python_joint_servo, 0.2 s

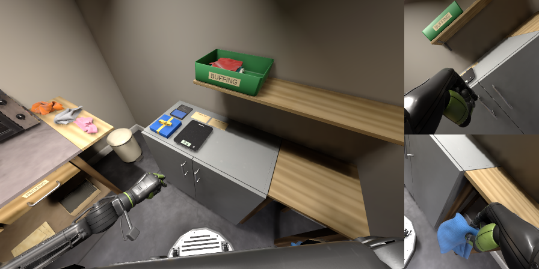R joints -21 94 -86 125 112 61 -26, 71 -388 790, 2 10 -100, 98 -17 0, 0, tips 14 38 123, 16 56 124, 7 45 62, -10 43 56, -22 42 51. L joints -12 61 -35 129 0 -13 39, 332 135 873, 37 -35 -86, -63 59 -50, 0, tips 21 -44 80, 18 -47 124, 6 -43 74, -10 -40 66, -22 -38 60. Torso joints 474. Base. Camera 98 -7 1441, 67 -5 -74, -8 -100 0
right.servo_j([-0.374, 1.637, -1.501, 2.180, 1.951, 1.073, -0.451])
right.gripper.move(0.000)
right.move_thumb(0.014, 0.038, 0.123)
right.move_index(0.016, 0.056, 0.124)
right.move_middle(0.007, 0.045, 0.062)
right.move_ring(-0.010, 0.043, 0.056)
right.move_little(-0.022, 0.042, 0.051)
left.servo_j([-0.215, 1.059, -0.608, 2.252, -0.001, -0.230, 0.678])
left.gripper.move(0.000)
left.move_thumb(0.021, -0.044, 0.080)
left.move_index(0.018, -0.047, 0.124)
left.move_middle(0.006, -0.043, 0.074)
left.move_ring(-0.010, -0.040, 0.066)
left.move_little(-0.022, -0.038, 0.060)
torso.move(0.474)
base.move(0.000, 0.000, 0.000)

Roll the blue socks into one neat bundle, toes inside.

right.servo_j([-0.373, 1.638, -1.501, 2.180, 1.951, 1.072, -0.450])
right.gripper.move(0.001)
right.move_thumb(0.016, 0.045, 0.121)
right.move_index(0.018, 0.049, 0.121)
right.move_middle(0.006, 0.045, 0.063)
right.move_little(-0.021, 0.041, 0.051)
left.servo_j([-0.212, 1.059, -0.609, 2.253, 0.000, -0.233, 0.678])
left.move_thumb(0.021, -0.045, 0.081)
left.move_index(0.018, -0.048, 0.125)
left.move_middle(0.006, -0.044, 0.074)
base.move(0.002, -0.002, -0.016)
